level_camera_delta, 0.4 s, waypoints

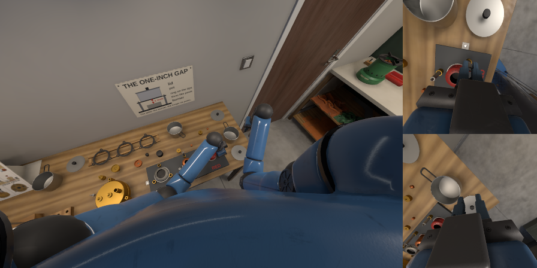R 287 695 421, 4 98 17, 97 0 -22, 27. L 120 764 305, 27 96 11, 38 0 -92, 10. Base. Camera 859, 0 87 49, 100 0 0

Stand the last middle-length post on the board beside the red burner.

R499500499 L500521501500500500490 B500500500
